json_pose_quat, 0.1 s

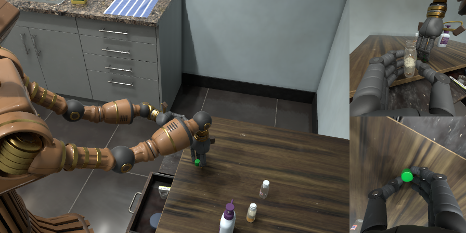R 708 -245 770, 0 0 -100, 29 96 0, 16, tips 0 -19 145, 23 15 146, 0 15 147, -23 15 146. L 727 -79 810, 40 -92 0, -91 -40 2, 19, tips 0 23 144, 23 -14 146, 0 -14 146, -23 -12 147. Camera 130 -1068 1931, 36 65 -67, 87 -50 -1
{"right": {"position": [0.708, -0.245, 0.770], "rotation": [0.000, -0.148, -0.989, 0.000], "gripper": 0.016, "thumb": [0.000, -0.019, 0.145], "index": [0.023, 0.015, 0.146], "middle": [0.000, 0.015, 0.147], "ring": [-0.023, 0.015, 0.146]}, "left": {"position": [0.727, -0.079, 0.810], "rotation": [0.391, 0.596, -0.382, 0.588], "gripper": 0.019, "thumb": [0.000, 0.023, 0.144], "index": [0.023, -0.014, 0.146], "middle": [0.000, -0.014, 0.146], "ring": [-0.023, -0.012, 0.147]}}

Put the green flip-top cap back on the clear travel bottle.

{"right": {"gripper": 0.014, "thumb": [0.000, -0.020, 0.145], "index": [0.023, 0.010, 0.146], "middle": [0.000, 0.014, 0.147], "ring": [-0.023, 0.010, 0.146]}, "left": {"position": [0.727, -0.079, 0.811], "gripper": 0.005, "thumb": [0.000, -0.006, 0.130], "index": [0.023, 0.004, 0.138], "middle": [0.000, 0.004, 0.139], "ring": [-0.023, 0.004, 0.140]}}
